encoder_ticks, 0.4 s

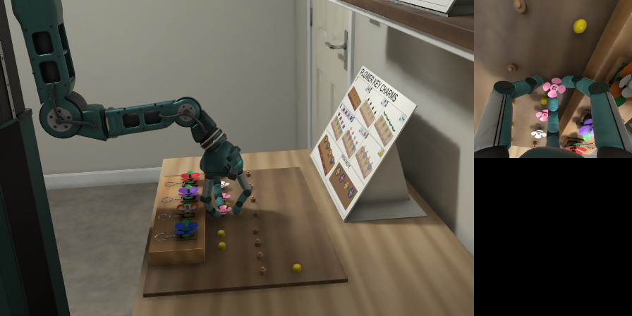R joints -17 -5 99 -13 -57 -160, 409 79 29, 0 0 -100, -100 0 0, 37, tips 0 -28 152, 23 13 152, -23 13 152. Torso joints 784. Base. Camera 707 -1031 592, -21 91 -36, 98 21 -5
1854,1996,3174,1900,1404,231,37,0,-28,152,23,13,152,-23,13,152,784,0,0,2048

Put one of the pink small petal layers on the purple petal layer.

1854,1996,3174,1900,1405,231,30,0,-24,153,20,11,153,-19,11,153,784,0,0,2048
